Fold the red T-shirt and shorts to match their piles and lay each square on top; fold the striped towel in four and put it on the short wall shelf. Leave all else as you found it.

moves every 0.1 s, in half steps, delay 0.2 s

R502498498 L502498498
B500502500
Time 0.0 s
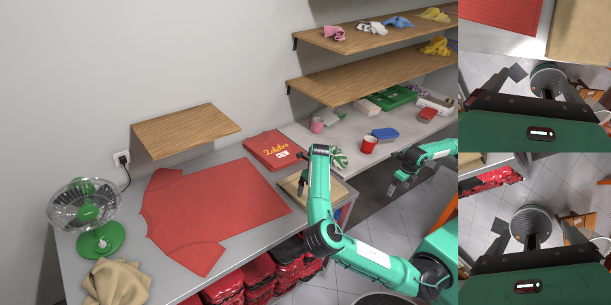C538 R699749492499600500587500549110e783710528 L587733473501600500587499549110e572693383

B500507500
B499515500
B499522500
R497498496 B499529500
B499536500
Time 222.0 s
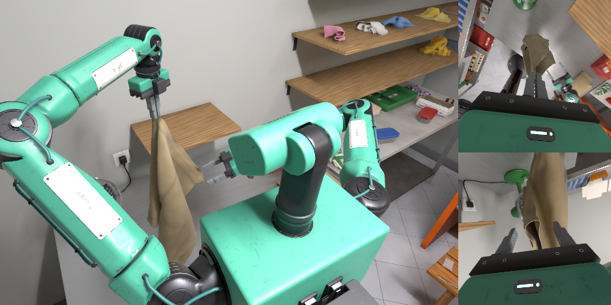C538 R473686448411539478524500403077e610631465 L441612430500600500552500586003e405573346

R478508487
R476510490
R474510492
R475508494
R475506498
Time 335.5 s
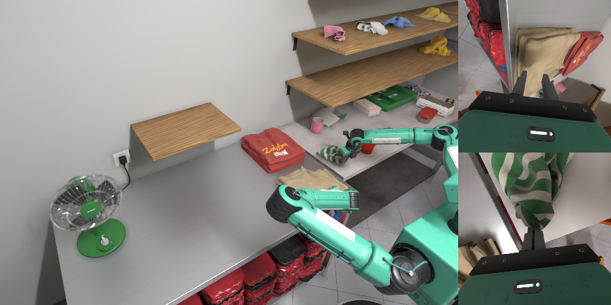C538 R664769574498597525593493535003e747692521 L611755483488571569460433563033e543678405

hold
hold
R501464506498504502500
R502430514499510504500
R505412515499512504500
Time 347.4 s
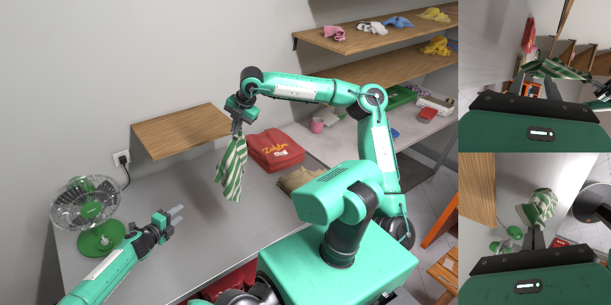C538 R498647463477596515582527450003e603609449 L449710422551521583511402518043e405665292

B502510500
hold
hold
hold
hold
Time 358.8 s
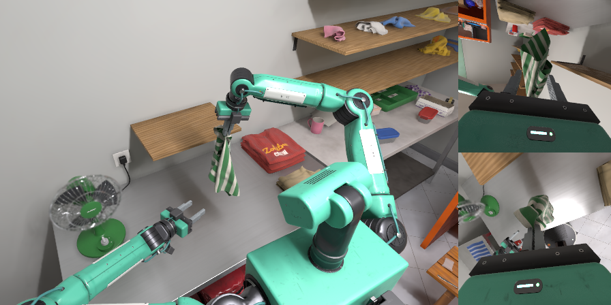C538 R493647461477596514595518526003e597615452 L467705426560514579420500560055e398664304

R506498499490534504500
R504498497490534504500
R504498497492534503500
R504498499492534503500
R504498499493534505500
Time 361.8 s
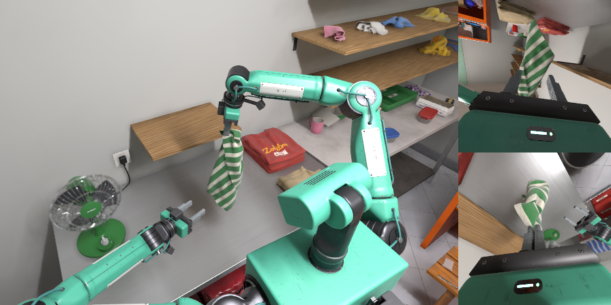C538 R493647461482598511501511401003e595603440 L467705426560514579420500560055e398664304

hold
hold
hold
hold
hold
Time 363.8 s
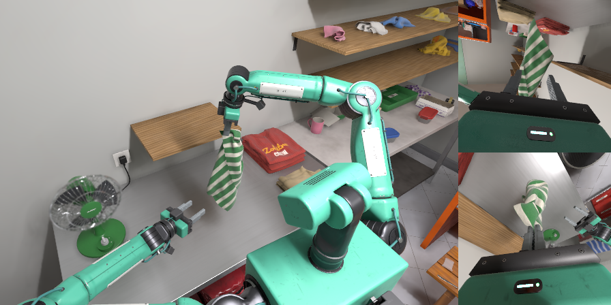C538 R493647461482598511501511401003e595603440 L467707426562514578422500562055e398663306

L509558521500524498500e498498577
L514554522500524500500
L516554526500524500500
L517548530500526500500
L519546531500526500500
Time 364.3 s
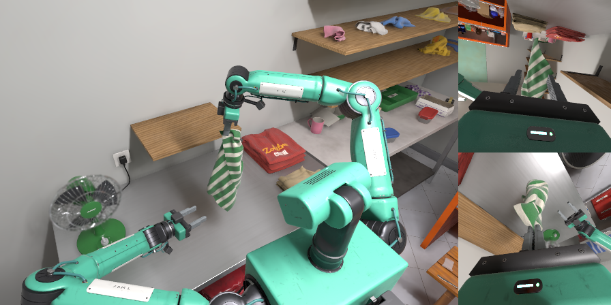C538 R493647461482598511501511401003e595602440 L469723433577513562437500578055e398664327

L524542537500526502500
L527538538500526502500
L529532542500524500500
L529526540500522500500
L520514523500514500500
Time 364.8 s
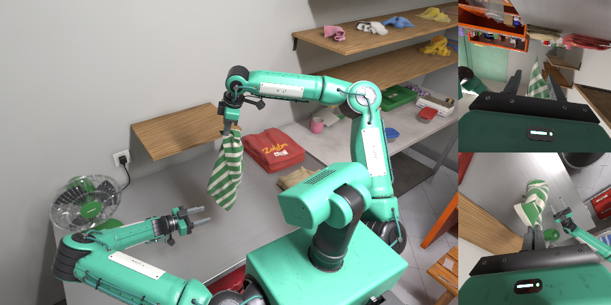C538 R493647461482598511501511401003e595602440 L474733442589513543456500590055e403666348

L509504507
hold
hold
R504498497
hold
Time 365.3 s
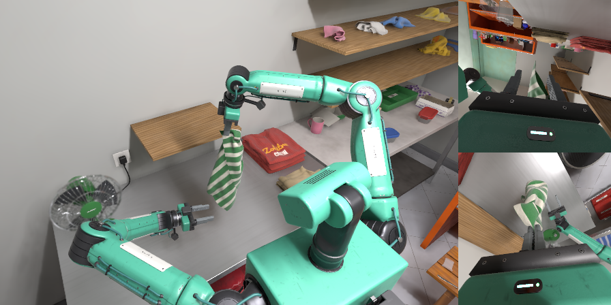C538 R493647461482598511501511401003e595602440 L477736446592513536464500593055e407668359

hold
L500498500
hold
hold
hold
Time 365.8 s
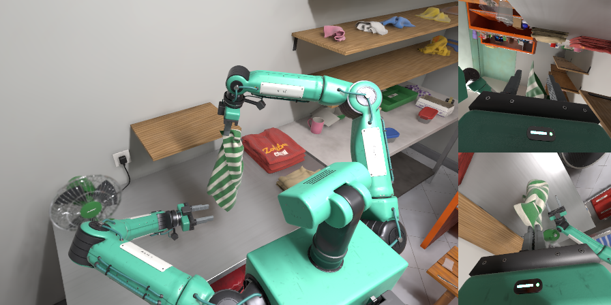C538 R494647461482598511501511401003e595602440 L477736446592513536464500593055e407668359

hold
hold
hold
hold
hold
hold
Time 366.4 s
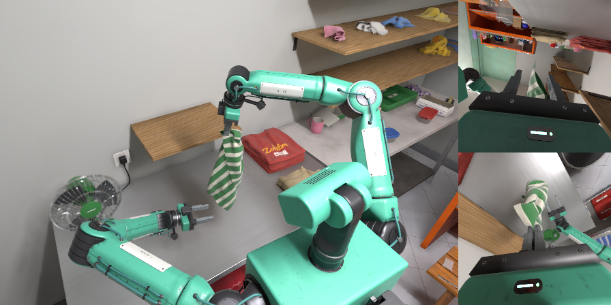C538 R494647461482598511501511401003e595602440 L477736446592513536464500593055e407668359

hold
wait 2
L521496505
L540494512500500500497
L549494516
L547494517500500500496
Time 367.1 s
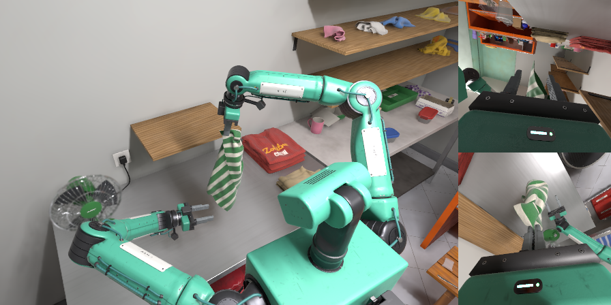C538 R493647461482598511501511401003e595602440 L479736447592513536464500593055e408668361

L545494515
L547494513
L547494513
L543496513
L528496510
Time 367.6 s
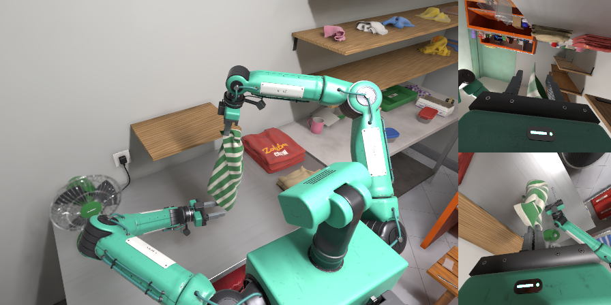C538 R494647461482598511501511401003e595602440 L490735451593513536464500593050e411669366

L511498502500500502497
hold
hold
hold
hold
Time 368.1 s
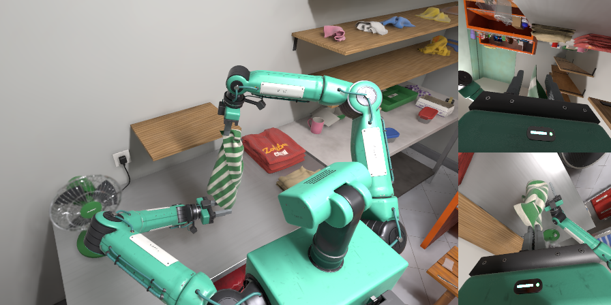C538 R494647461482598511501511401003e595602440 L496735453592514536464500593047e413669369

L502498500500500500489
hold
L502498498500500500488
hold
L502498498500500500488
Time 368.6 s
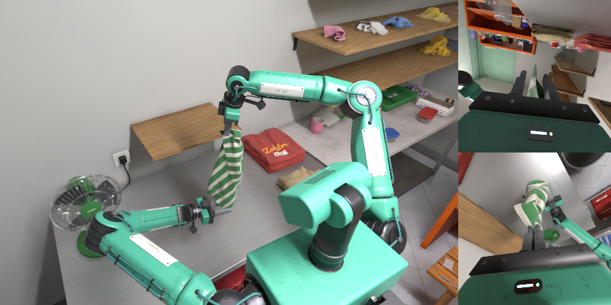C538 R494647461482598511501511401003e595602440 L496735453592514536464500593024e413669369

hold
L504498499500500500488
hold
hold
L502498498
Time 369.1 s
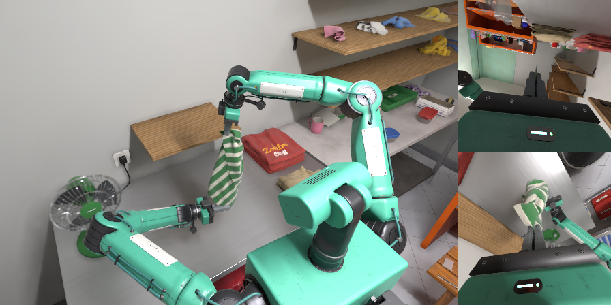C538 R494647461482598511501511401003e595602440 L496735453592514535464500593002e413669369

hold
hold
hold
hold
L502498498
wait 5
R517500505498496500500 L482494491500486502500
R531502513498492502500 L461490482499472504500
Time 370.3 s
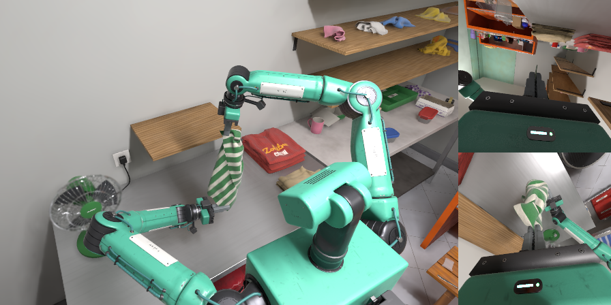C538 R494647461482598511501511401003e595602440 L496735453592514536464500593002e413669369

R539504516499492504500 L452486477497468507500
R541504516498492502500 L454482477495468507500
R543508517498492502500 L454480479495468507500
R542510520497492505500 L454478481497468505500
R539514518497492505500 L458476480497468505500
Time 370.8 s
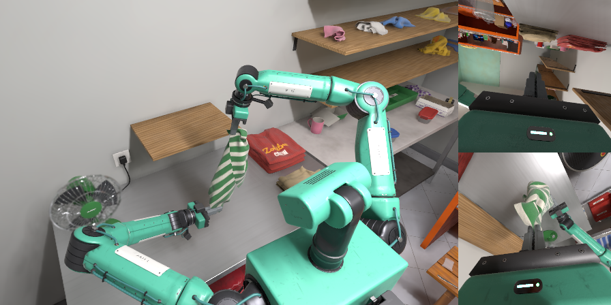C538 R501648465480598508507510401003e603605443 L486732449582518554445500583002e405669353

R539516516499492504500e537518514 L460474480496466503500
R541520514499492504500e538518512 L460470480496466503500
R541520514499492504500 L462468480496468503500
R536520512498492502500 L469470483496472503500
R530520511498492502500 L473474486498476502500e504588435
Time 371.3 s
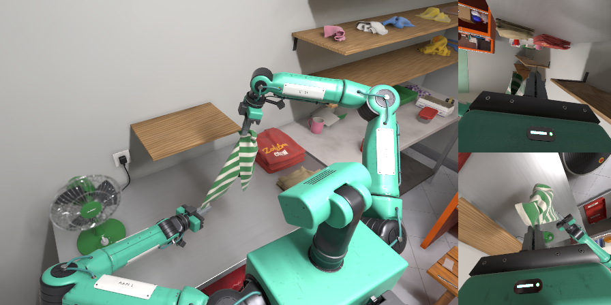C538 R511653470475597505514508401003e615609447 L474726444561524576422501563002e398676329

R526518510498494502500 L472474488499478504500e509566454
R526520510496494503500 L472470488494482511500e503526467
R526520508497494505500 L476470488489488520500e498488486
R523522506499494504500 L480470491488492526500e494466501
R523522506498494502500 L483470493486496529500e496462511
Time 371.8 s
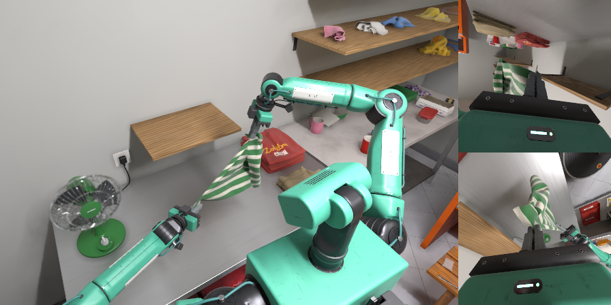C538 R519659473472596501521507402003e625616451 L465718440541532586410497544002e398692312

R521524507496494503500 L482470491485496531500e496462515
R519526505496494503500 L482466489485496531500e497458517
R519526505499494504500 L482466491484496529500
R519526505499494504500 L484464490484496529500
R517526503496494503500 L487466492484494529500
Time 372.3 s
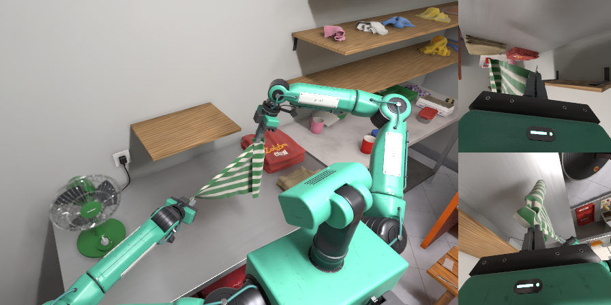C538 R523665475470595497526505404003e630620453 L460711438527550582411480541002e397684314

R514526502496494503500 L485466492484496529500
R512524500497494505500 L487466494484502527500
R510526498497494505500 L491466493483510523500
R508526499496494503500 L493466495481516519500
R508526499496494503500e505514507 L493466495481520517500
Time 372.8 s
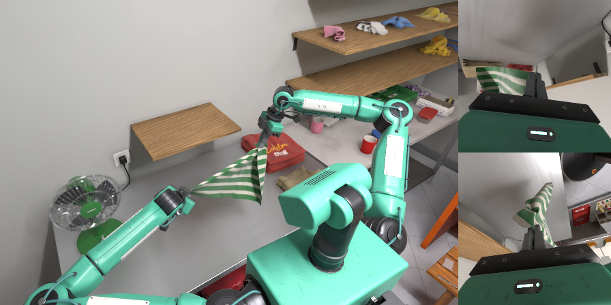C538 R527673477466594493531504405003e635627456 L456702436510567574417464544002e397675320

R508526499496494503500 L493466495480520515500
R508526499496494503500 L495466495480520515500
R508526497496496503500 L495466497480522515500
R506526497496496503500 L495466497481522517500
R504524497497494505500 L495466497481522517500
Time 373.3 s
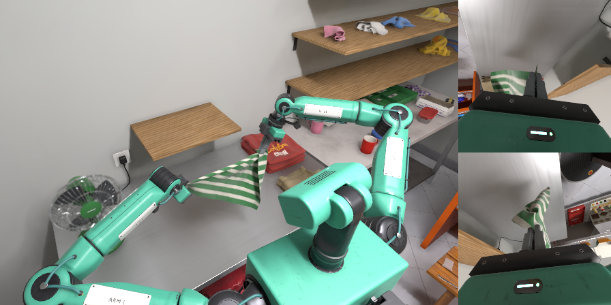C538 R528680477464593488536502407003e638631458 L454694435510580559433462563002e398667327

R504522497 L496470499482518515500
R504514497498496500500 L498482498489510508500
R502502498500498500500 L500492498496504503500
hold
hold
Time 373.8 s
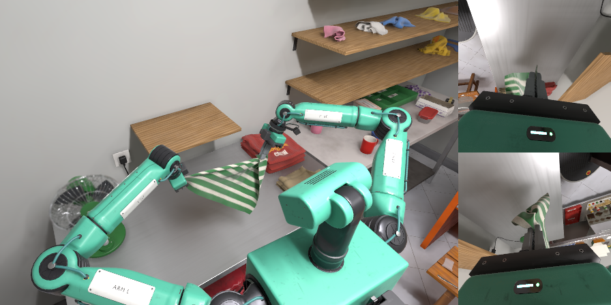C538 R529687477463591484540500408003e639636459 L452686435508590543449466579002e400660335

hold
hold
R502500498
hold
hold
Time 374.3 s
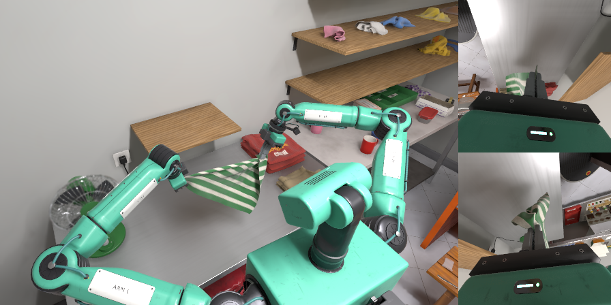C538 R529686477462591484540500408003e639636459 L452686435508590543450466580002e400660335

hold
R500498498
hold
R502498498
hold
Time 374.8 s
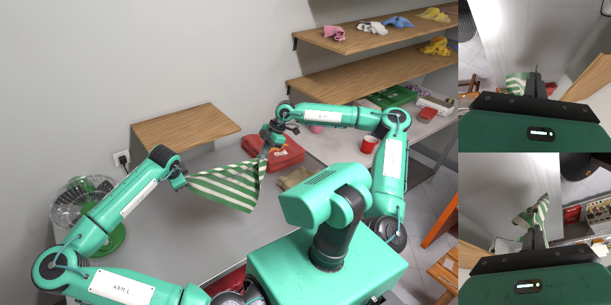C538 R529687477463591484540500408003e639636459 L452686435508590543450466580002e400660335

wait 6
R500514498500498502500 L508470501496500503500e509476519
R498532498501498504500 L513442506491500508500
R498540498501496506500 L518430509489498510500
R498538498503496506500e503514506 L518432509487498510500
R495536497503496506500 L518432509487498510500
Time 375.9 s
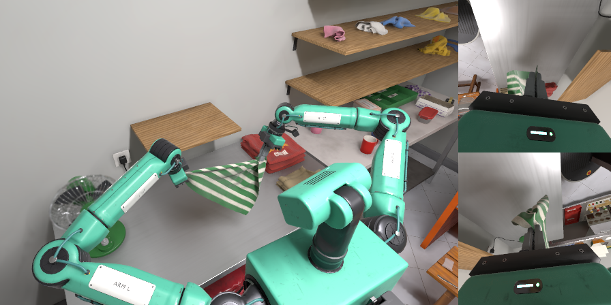C538 R528691476461591484541501409003e640639461 L454679436505592540451468581002e403653341

R491534493503496506500 L517432507487498510500
R489532494503498508500 L520434509489498510500
R487532492503498508500 L520434511489500510500
R482532489505496507500 L524434512487500508500
R473532486507496507500 L525436514489498508500e550444543
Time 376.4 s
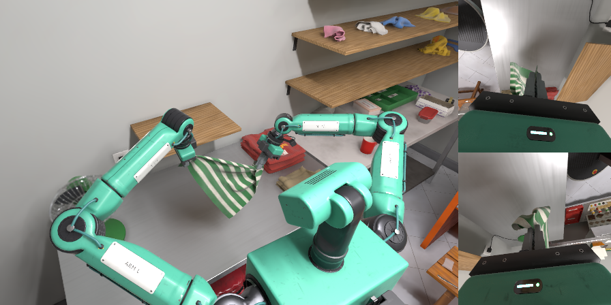C538 R526700476457589485543506410003e640642462 L458663439497595530451473583002e410642351

R462530480510498509500 L527438514489498510500e558430531
R451526474510498509500 L527440514490498512500e564420522
R444524469510496509500 L529442514489498510500e572418519
R446522468510496509500 L527448514489498510500e569428515
R466512479 L515470508e544460511
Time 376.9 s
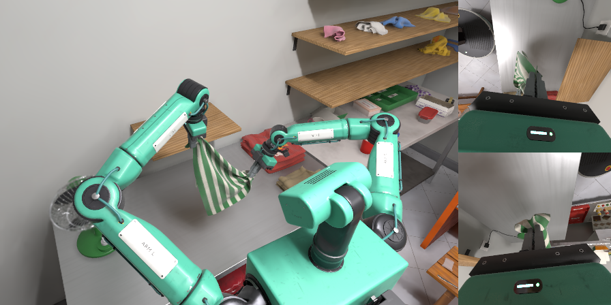C538 R516709472450586489545515412003e632644465 L465645444488598518452478585002e428620360

L506488501e517488505
hold
hold
hold
hold
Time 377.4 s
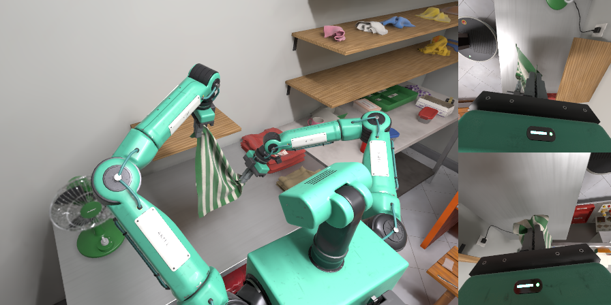C538 R510712468448585492546520413003e629643466 L468639446484598514453480586002e434615361

R499498496 L499500496
L497500496
hold
hold
R500498498
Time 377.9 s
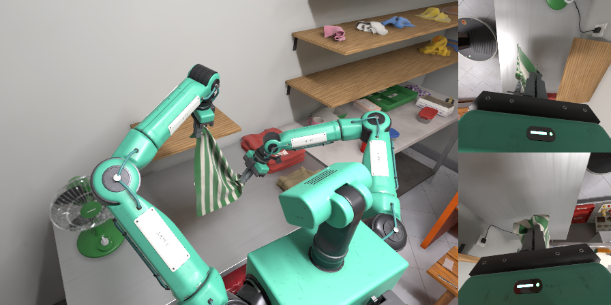C538 R510712468448585492546520413003e629643466 L468639446484598514453480586002e434615361

hold
R500498498500500500515
hold
hold
hold
hold
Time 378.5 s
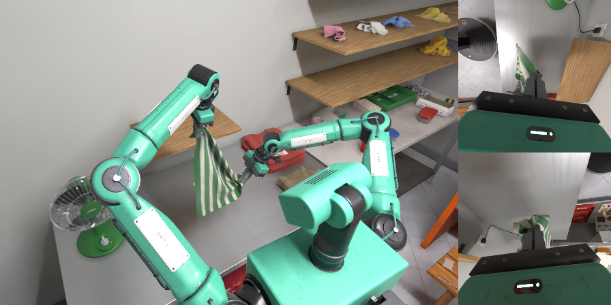C538 R509712468448585491546519413003e628643466 L468640446484598514453480586002e434615361

hold
R501498496500500500516
hold
hold
R500498498
